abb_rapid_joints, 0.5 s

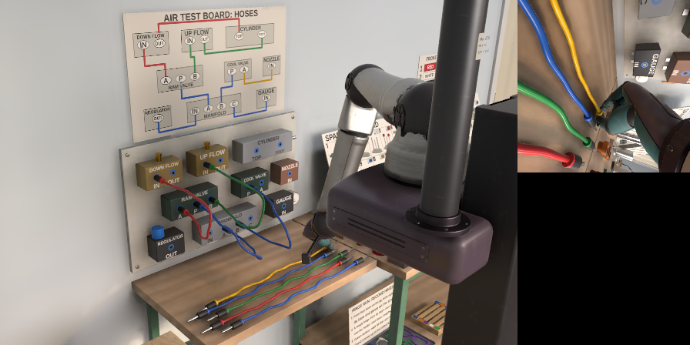R joints 35 93 13 89 15 -60 -73, 501 -260 865, 1 -70 -71, 100 1 0, 3, tips 15 33 124, 16 58 126, 6 44 65, -10 41 58, -22 41 52. Torso joints 965. Base. Camera -405 790 1604, 71 -61 -35, -66 -75 0
MoveAbsJ [34.7,92.6,13.2,89.3,15.1,-59.9,-73.5], vmax, fine, tool0;
g_MoveTo 2.9;
Set_thumb [14.8,33.4,124.3];
Set_index [15.7,58.4,125.7];
Set_middle [6.4,44.3,65.0];
Set_ring [-9.9,41.0,57.6];
Set_little [-21.8,40.9,51.9];
Set_torso [964.9];
Set_base [0.0,0.0,0.0];

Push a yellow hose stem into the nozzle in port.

MoveAbsJ [35.6,89.4,13.7,92.9,15.3,-60.4,-74.1], vmax, fine, tool0;
g_MoveTo 0.0;
Set_thumb [15.8,42.9,121.5];
Set_index [16.7,49.3,122.7];
Set_middle [6.4,45.3,63.3];
Set_ring [-9.9,42.6,56.0];
Set_little [-21.5,41.0,51.7];
Set_torso [966.8];
Set_base [0.2,0.0,0.0];
